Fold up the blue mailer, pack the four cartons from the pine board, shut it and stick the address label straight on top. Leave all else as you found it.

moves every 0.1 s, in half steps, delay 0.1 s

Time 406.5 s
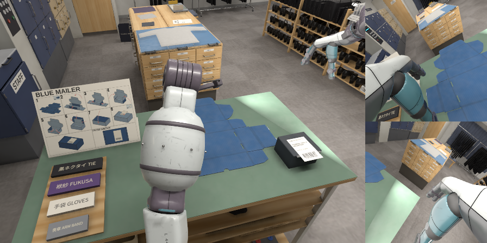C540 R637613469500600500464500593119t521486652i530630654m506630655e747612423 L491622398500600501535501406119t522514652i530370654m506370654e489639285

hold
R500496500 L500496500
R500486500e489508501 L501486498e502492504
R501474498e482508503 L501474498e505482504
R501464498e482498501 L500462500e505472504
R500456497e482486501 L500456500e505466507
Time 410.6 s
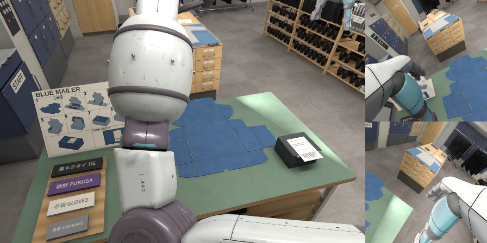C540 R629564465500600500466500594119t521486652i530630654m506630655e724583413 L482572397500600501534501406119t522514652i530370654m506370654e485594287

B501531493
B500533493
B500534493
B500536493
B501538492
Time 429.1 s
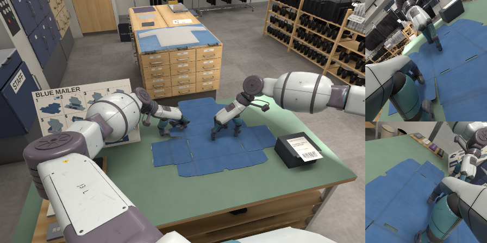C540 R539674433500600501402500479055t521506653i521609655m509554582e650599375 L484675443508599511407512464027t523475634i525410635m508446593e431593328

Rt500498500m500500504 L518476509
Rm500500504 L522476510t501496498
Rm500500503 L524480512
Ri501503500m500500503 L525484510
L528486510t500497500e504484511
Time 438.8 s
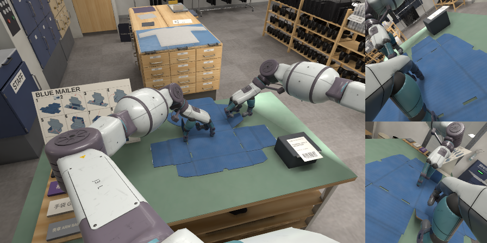C540 R556667457489599498403488479025t524527632i525590635m509554593e645600376 L511674433500600501402500478069t522502653i520382654m508445586e438596333

R470490499e492488507 Lt500496500i501505501m500500497
R470494499t500503501 Lt500497500i501504501m501500500
R472508500498500509500t500501502 Lt500498500i501503501m500500502
R472524500496502520500 Lm500500504
R474530500493502528500t500499503 Lt500499501i501503501m500500504
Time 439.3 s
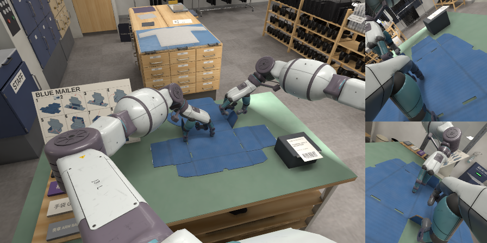C540 R549663456485599498403484479021t524531630i525590635m509554593e643598377 L511674433500600501402500478069t521502653i520381654m509445584e438596333

R476528501491500534500t500496505 Lm500500504
R476524501491498534500t500492506 Li502502501m500500503
R477520500491500534500t500489507 Lm500500503
R473498501492500535500t500494503 Lt500496501i501504501m500500501
R474500500493500531500e478530492 Lt499493501i501508501m500500497
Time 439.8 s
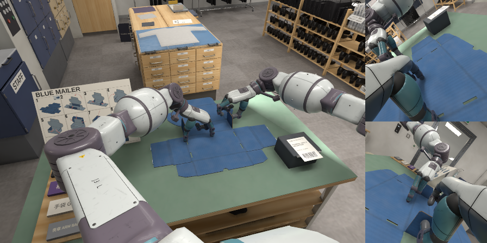C540 R542664455458590492412457482026t524525635i525590635m509554593e641610374 L511674433500600501402500478068t522502654i521381655m509446589e438596333

R473506499493500528500t500499500e474526494 Lt499490500i501511501
R472512500493500525500 Lt500487501i502513502m500500496
R473520499495500519500t500501498 Lt500488501m500500496
R476524498497500513500t501502498 Lt500491501i501510501m500500496
R477524500498500509500 Lt500494501i501507501m500500496
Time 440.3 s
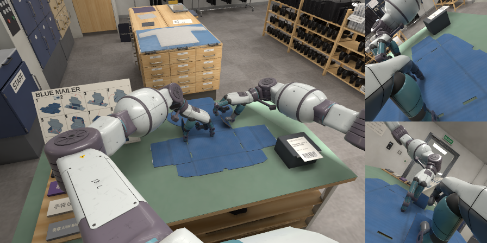C540 R535665453439578487423438484028t524524634i525590635m509554593e634617371 L511674433500600501402500478068t522502653i521381655m509445584e438596333

R482526501 Lt500495501i501505501m500499497
R484524500t500501500 Lt500496501i501504501m500499500
R490518502t500501500 Lt500497501i501503501m500500502
R492516504 Lt499498500m500501504
R492516504 Lt499496500i501504501m500501504
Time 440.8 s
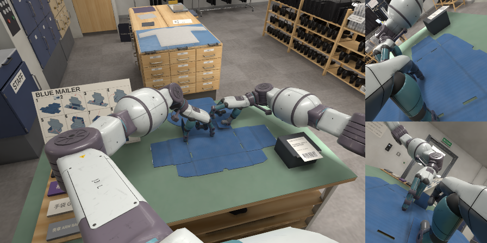C540 R531669452437577487425436484026t525526634i525590635m509554593e629620371 L511674433500600501402500478069t522502654i521381654m509445582e438596333

Lt499493500i501508501m500500501
Lm500499498
Lt500495501i501506501m500500497
Rt499501499 Lt500496501i501504501m500500498
Lt500497501m500500501
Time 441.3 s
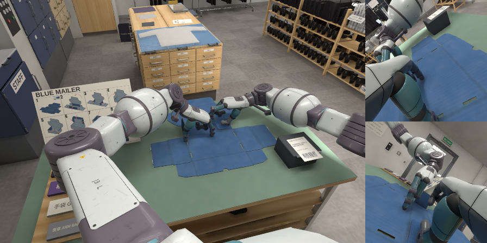C540 R531669452438577487424436484026t525526633i525590635m509554593e629620371 L511674433500600501402500478069t522502653i520382654m509445582e438596333

Li501503501m500500503
Rt499500500 Lt500498500m500500504
Li501502500m500501504
Rt499499501 Lt500497500i501503500
Lt500498501
Li501503501
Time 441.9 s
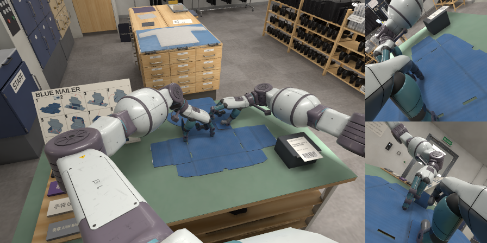C540 R531669452438577487424436484025t524527633i525590635m509554593e629620371 L511674433500600501402500478069t522502653i520381654m509446587e438596333

Li501502501m500500501
Lt500499500m500500502
hold
Lt500497500i501504501
R508496506t499499500 Lt500498500i501503501m500500499
R524474509
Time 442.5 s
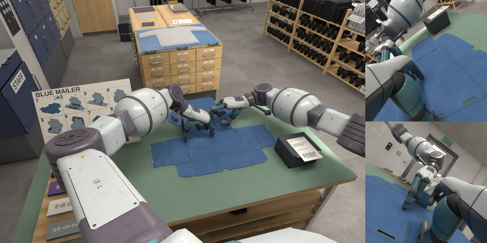C540 R531669452438577487424436484026t524526633i525590635m509554593e629620371 L511674433500600501402500478068t522502653i520381654m509446589e438596333

R537456512 Lt500499500
R542452511e547478502 Li501502500m500500501
R537458499504490498500t501500500
R531462487512478492500
R524468473516470490500 Lm500500501
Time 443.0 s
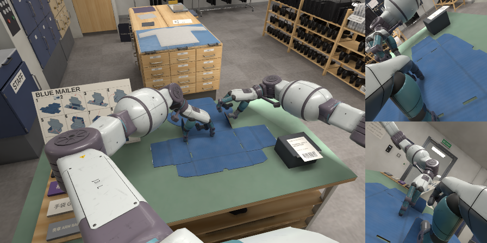C540 R540659453438577487425437482026t523525633i525590635m509554593e639616371 L511674433500600501402501478069t522502653i521381654m509446589e438596333

R521472468516468487500
R519480464516466487500 Lm500500501
R514482460516466487500
R511490455516468487500e518474507
R506492454517468488500e518474507 Lm500499501
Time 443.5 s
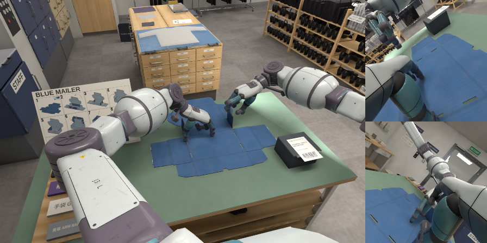C540 R546651443451586485428450452026t524526633i525590635m509554593e644609373 L511674433500600501402500478069t522502653i521381654m509446590e438596333

R502500450516466487500e512478504
R497504449516466487500e506484505
R496504451516468487500e505484504
R495506449514468489500e505484504
R495506449514466489500
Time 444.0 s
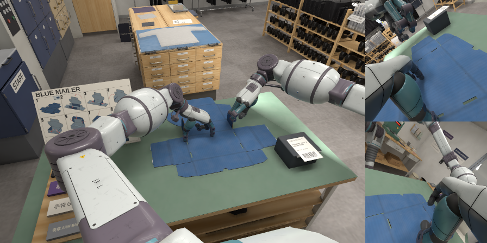C540 R548650429465593487441468426026t524526633i525590635m509554593e648603374 L511674433500600501402500478069t522502653i521381654m509445591e438596333

R494508447516466487500
R493504448516468487500
R494506447516468487500
R494506447516468487500e501482506
R494508447516468487500e501482506
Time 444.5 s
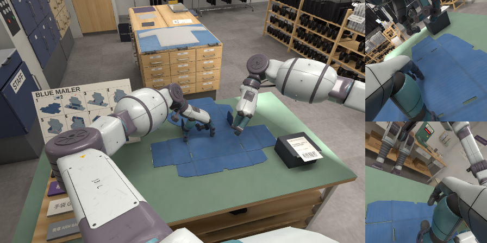C540 R547651414478597494463486408026t524526633i525590635m509554593e650600374 L511674433500600501402500478069t522502653i521381654m509445591e438596333

R493510448516468487500e496486505
R492518447516468487500e491494505
R488526452516468487500e485496506
R486538457514468489500e478500508
R484544466514468489500
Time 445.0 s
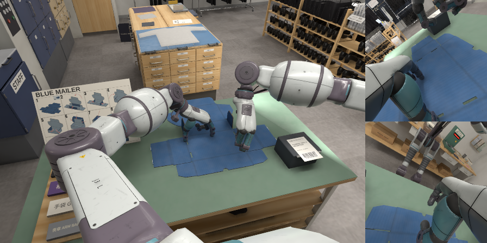C540 R546654400489599506491505401026t524526633i525590635m509554593e649597376 L511674433500600501402500478069t522502653i521381654m509445591e438596333

R482550475516470487500
R481556482514472489500
R482558491512478492500
R484560495507486495500
R486560499e478518498
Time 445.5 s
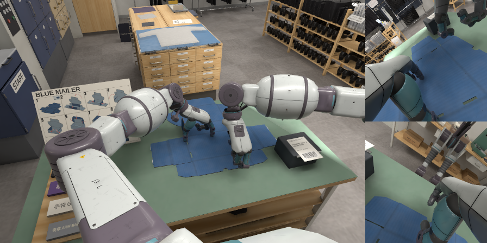C540 R542668393496598518519519404026t524526633i525590635m509554593e639601377 L511674433500600501402500478069t522502653i521381654m509445591e438596333

R490550502
R496532505
R497524503500500500500
R499520504
R497514513
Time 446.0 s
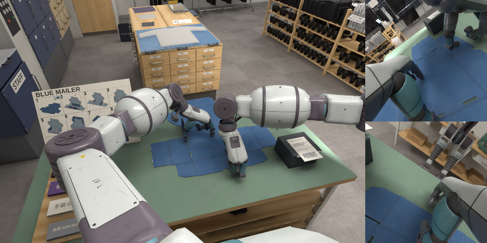C540 R541677392496598519520519404026t524526633i525590635m509554593e637603377 L511674433500600501402500478069t522502653i521381654m509445591e438596333

R495508525
R494504526
R495504522
R496504517
R496504515
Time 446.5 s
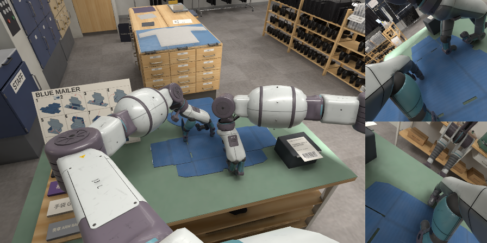C540 R540678396496598518520519404027t524526633i525591635m509554593e634604377 L511674433500600501402500478069t522502653i521381654m509445591e438596333

R497506513
Ri500497500
Ri500496500
Ri500495500
hold
R497504507i500494500
R497500507i501493500
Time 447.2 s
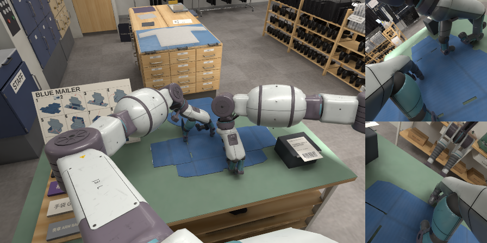C540 R540678397496598518521519404028t524526633i524593636m509554593e634604377 L511674433500600501402500478069t522502653i520381654m509445591e438596333

R497496507i501493499
R497494507i501493498
R498492509i501492498
R497490510
R496486512i501492497
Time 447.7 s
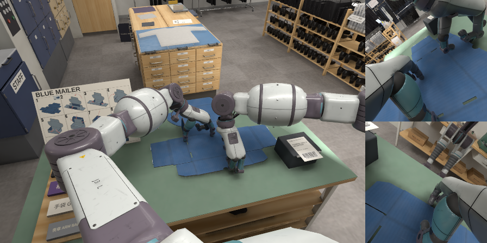C540 R540676397496598519521519404027t524526633i525593636m509554593e635603377 L511674433500600501402500478069t522502653i520381654m509445591e438596333

R497482513
R496478517i501491496
R496476517i500498499
R495476516i499504501e497480507
R495476519i499505502
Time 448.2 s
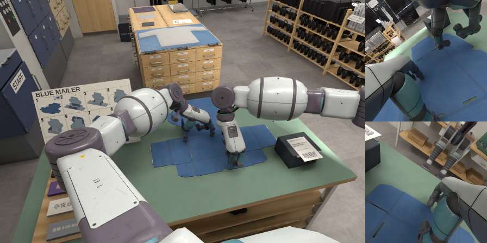C540 R539669399496598519520519404024t524526633i526585633m509554593e634600378 L511674433500600501402500478069t522502653i521381654m509445591e438596333

R494478523i499504501
R494480526
R495482529
R492486532
R491500536504500501500
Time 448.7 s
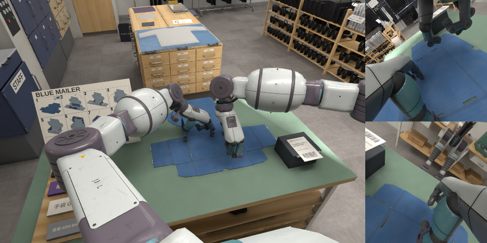C540 R538663405496598519520519404026t524526633i525590635m509554593e632596380 L511674433500600501402500478069t522502653i520381654m509445591e438596333

R491514539510500503500
R494514539519500502500
R498502537527500504500
R507494536531500507500e533478501
R515496538529500508500
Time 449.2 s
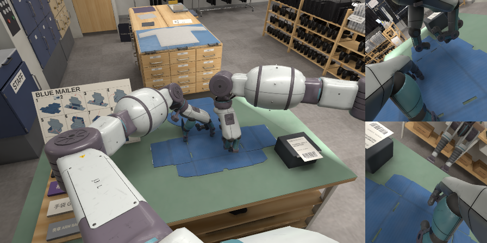C540 R537663414493594534519534408026t524526633i525590635m509554593e632595381 L511674433500600501402500478069t522502653i520381654m509445591e438596333

R522504543522498505500
R526514547513500503500
R525522549504500501500
R526528547493500499500
R519536544483500496500
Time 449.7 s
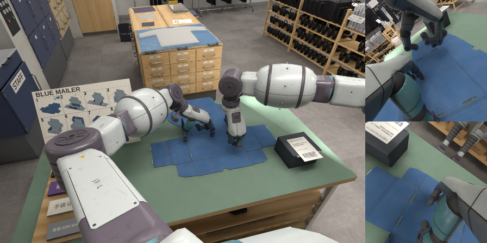C540 R543665426490588546518547414026t524526633i525590635m509554593e639592380 L511674433500600501402500478069t522502653i520381654m509445591e438596333

R510540539477500494500
R502542530474500494500
R497540523474500494500
R497534516481500495500
R497528510
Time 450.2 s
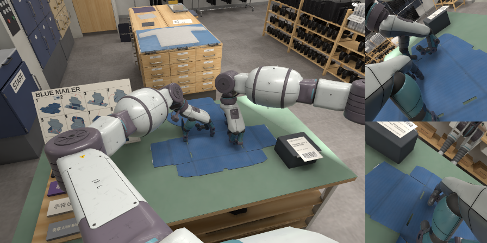C540 R545674432494597525520526406026t524526633i525590635m509554593e628596381 L511674433500600501402500478069t522502653i520381654m509445591e438596333

R499518507
hold
hold
hold
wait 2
R498506506
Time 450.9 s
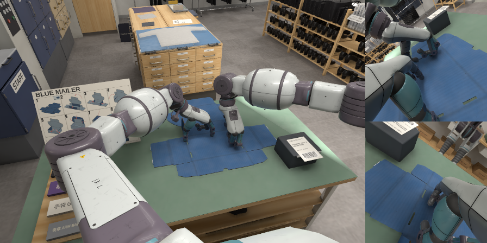C540 R545676433495597524520525405026t524526633i525590635m509554593e625598380 L511674433500600501402500478069t522502653i520381654m509445591e438596333

R497508507
hold
hold
R494466485497500500500e513480506
R489430463496500499500e526466506
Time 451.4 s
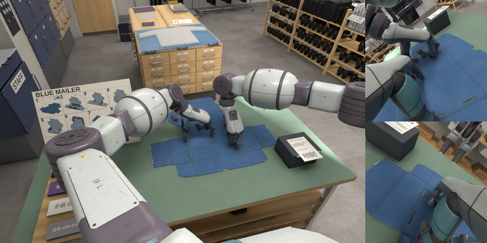C540 R545676433495597524520525405026t524526633i525590635m509554593e624598381 L511674433500600501402500478069t522502653i521381654m509445591e438596333

R487422440e535470505
R489448422496500499500e537486499
R489476409494500498500
R488496403
R488520400493500499500
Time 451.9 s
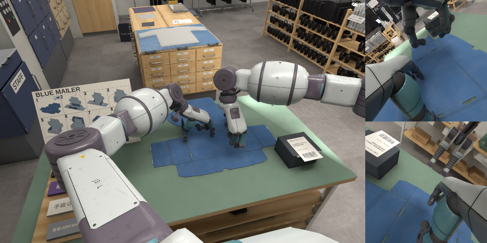C540 R542661413496597522521523405026t524526633i525590635m509554593e633593381 L511674433500600501402500478069t522502653i520381654m509445591e438596333

R490534407493500499500e520528488
R494562428e510534488
R495582455496500499500e502540488
R496570479
R497538497
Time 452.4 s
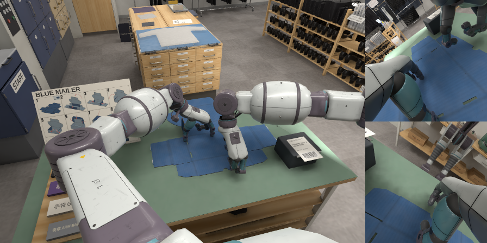C540 R540675393496598520521520404026t524526633i525590635m509554593e637601378 L511674433500600501402500478069t522502653i520381654m509445591e438596333

R498520506
R499520504
R496514515
R494508526
R494508526i500500501
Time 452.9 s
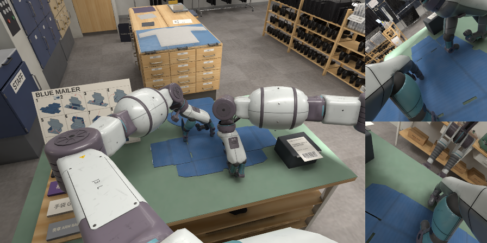C540 R540678394496598519521519404026t524526633i525590634m509554593e636604377 L511674433500600501402500478069t522502653i520381654m509445591e438596333

R496506520
R497506516
R497506516
R497508516
hold
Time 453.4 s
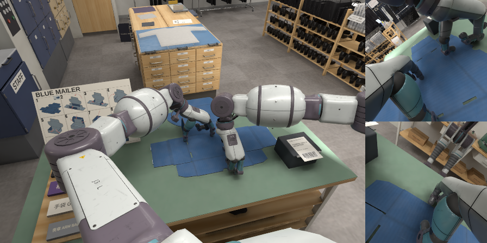C540 R539678397496598518521519404028t524526633i524594635m509554593e634604377 L511674433500600501402500478069t522502653i520381654m509445591e438596333

Ri500495500
Ri500494500
Ri501493500
R498506512i501492500
R498500512
R498498512i501491499
R498496512i501490498
R498492512
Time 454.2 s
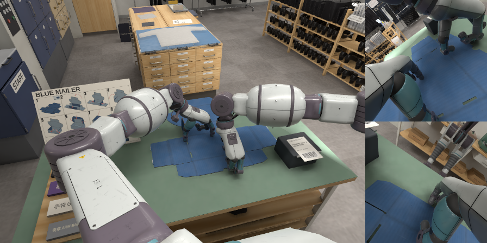C540 R539677397496598519521519404028t524526633i524594637m509554593e634603378 L511674433500600501402500478069t522502653i520381654m509445591e438596333

R497488513i501489497
R497484513i502488497
R496480515i502488496
R495478519i502488496e498480506
R495476522i501488495
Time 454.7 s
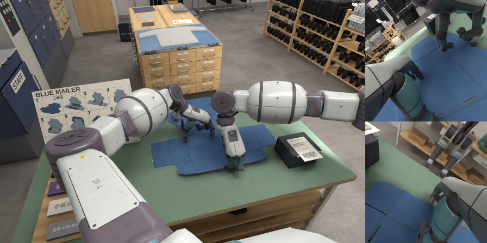C540 R539673398496598519521519404028t524526633i525593637m509554593e634602378 L511674433500600501403500478069t522502653i520381654m509445591e438596333

R495474522i500497499 Lt500499501
R495478519i499506502
R494476523i499508502
R494478526
R492484529
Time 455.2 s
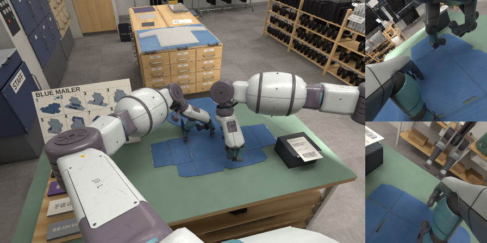C540 R538666402496598519521520404025t524526633i525587635m509554593e633597380 L511674433500600501403500478069t522502654i520381654m509445591e438596333

R491490534
R491504536504500501500
R493516541512500502500
R495512537522500505500e512488502
R499498536529500505500
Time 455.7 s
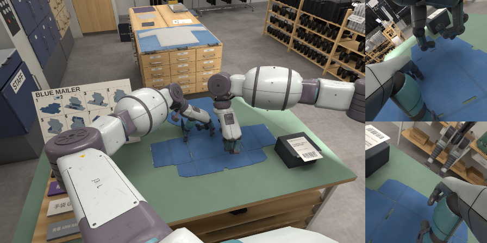C540 R537664410495597522520523405026t524526633i525590635m509554593e629596381 L511674433500600501403500478069t522502654i520381654m509445591e438596333

R511492537531500507500
R517498539528500507500
R523506544521500506500
R525514549513500503500
R527524550500500500500
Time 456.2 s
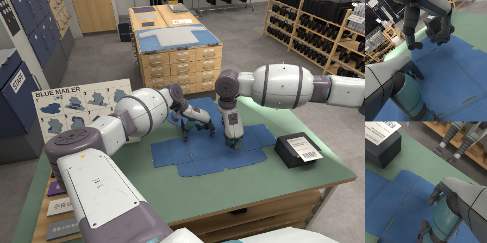C540 R540663421490589545518546413026t524526633i525590635m509554593e637592380 L511674433500600501403500478069t522502654i520381654m509445591e438596333

R523532544490500497500
R516538541481500495500
R509540536475500495500
R500540528471500495500
R498538522474500494500
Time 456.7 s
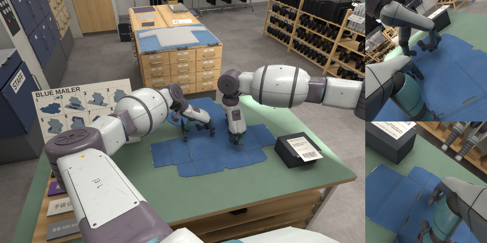C540 R545670431492593536519536409026t524526633i525590635m509554593e633595380 L511674433500600501403500478069t522502654i520381654m509445591e438596333

R494532513485500496500e456506503
R498526509
R498514506
hold
hold
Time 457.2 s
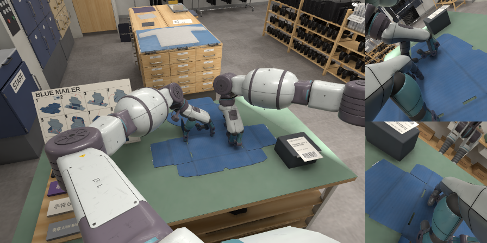C540 R545677433495597524520525405026t524526633i525590634m509554593e624597381 L511674433500600501403500478069t522502654i520381654m509445591e438596333

R499504504498500499500
hold
hold
R494466485
R489430463497500500500
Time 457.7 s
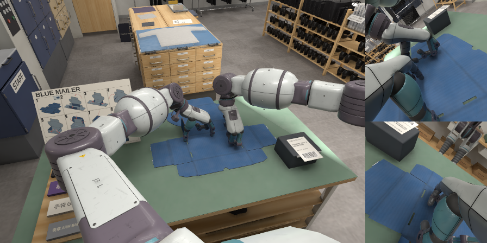C540 R545677433495597524520524405026t524526633i525590635m509554593e624597381 L511674433500600501403500478069t522502654i520381654m509445591e438596333

R487424440496500499500e535472505
R488448423e534482502
R486474409496500499500e534498496
R488494403493500499500e530512491
R491518400e524524489
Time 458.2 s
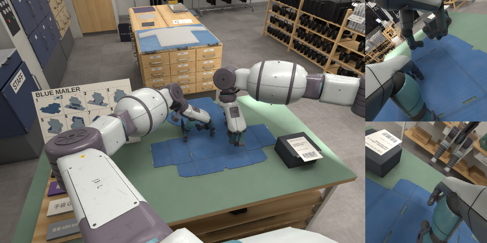C540 R542661416495597523520523405026t524526633i525590635m509554593e633593381 L511674433500600501403500478069t522502654i520381654m509445591e438596333

R491536406493500499500e520530488
R491564428
R494582454
R495568481
R498538496
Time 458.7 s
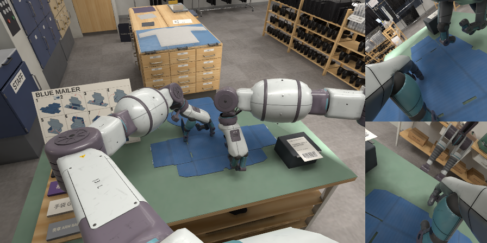C540 R541673394496598520521520404026t524526633i525590635m509554593e637601378 L511674433500600501403500478069t522502654i520381654m509445591e438596333

R499520504
R499520507
R495514516
R494508523
R493506525i500501501
